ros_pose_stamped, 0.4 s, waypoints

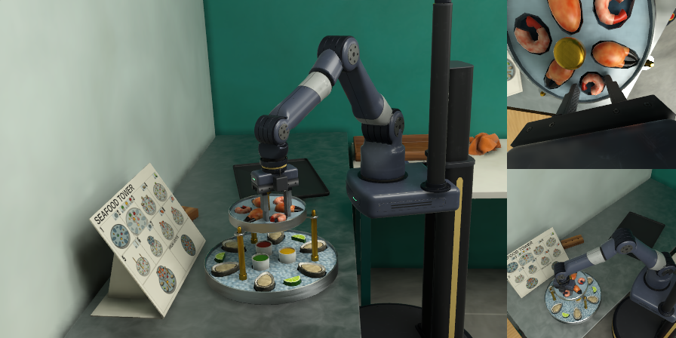R 458 395 192, 0 0 -100, -95 -30 0, 50. Base. Camera 588 1719 761, -6 -95 -32, -99 8 -7
pose: {position: {x: 0.4583, y: 0.3953, z: 0.1921}, orientation: {x: 0.806, y: -0.593, z: 0.001, w: 0.002}}
gripper: {position: 0.0496}
base: {forward: 0.0000, left: 0.0000, turn_left: 0.000}

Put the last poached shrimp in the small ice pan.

pose: {position: {x: 0.4581, y: 0.3946, z: 0.2007}, orientation: {x: 0.806, y: -0.592, z: 0.001, w: 0.001}}
gripper: {position: 0.0555}
base: {forward: 0.0001, left: -0.0001, turn_left: 0.000}
